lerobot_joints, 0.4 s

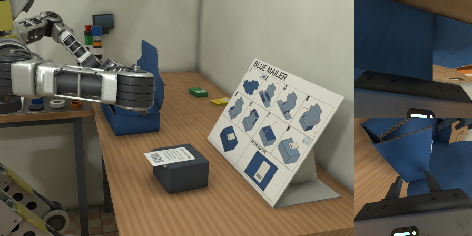R joints 87 44 -97 130 -141 61 -61, 446 -50 103, 63 39 -67, 11 81 58, 58. L joints 100 47 -122 122 -140 56 -93, 479 166 25, 61 -8 -79, 14 99 0, 3. Torso joints 310. Base. Camera -50 -1215 527, 44 82 -35, 88 -47 2
{"right_j1.pos": 87.3, "right_j2.pos": 44.4, "right_j3.pos": -96.6, "right_j4.pos": 130.1, "right_j5.pos": -140.9, "right_j6.pos": 60.5, "right_j7.pos": -60.5, "right_grip.pos": 53, "left_j1.pos": 100.2, "left_j2.pos": 47.1, "left_j3.pos": -122.2, "left_j4.pos": 121.6, "left_j5.pos": -139.7, "left_j6.pos": 56.4, "left_j7.pos": -92.6, "left_grip.pos": 2, "t1.pos": 310.0, "forward.pos": 0.0, "left.pos": 0.0, "turn_left.pos": 0.0}

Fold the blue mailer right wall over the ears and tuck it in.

{"right_j1.pos": 81.8, "right_j2.pos": 51.8, "right_j3.pos": -94.2, "right_j4.pos": 131.7, "right_j5.pos": -146.1, "right_j6.pos": 49.0, "right_j7.pos": -57.1, "right_grip.pos": 55, "left_j1.pos": 99.9, "left_j2.pos": 47.0, "left_j3.pos": -122.3, "left_j4.pos": 121.7, "left_j5.pos": -140.2, "left_j6.pos": 55.8, "left_j7.pos": -92.6, "left_grip.pos": 0, "t1.pos": 309.2, "forward.pos": 0.0, "left.pos": -0.1, "turn_left.pos": 0.0}
